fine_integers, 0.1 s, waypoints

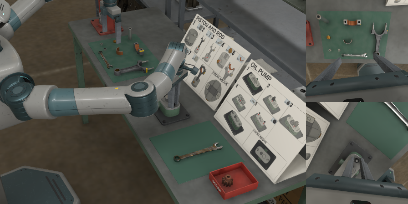R 666 -338 872, 0 0 -100, -94 -35 0, 24. L 660 196 954, 0 0 -100, 0 -100 0, 128. Base. Camera -193 -1442 1958, 45 65 -61, 84 -55 2
66564,-33769,87188,-25800,17887,-32,2424,65961,19588,95350,-31399,-23,33,12800,0,0,0

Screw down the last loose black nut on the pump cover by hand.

66596,-33693,87264,-25736,17989,-29,24,65995,19576,95371,-31404,-23,17,12800,34,-24,0
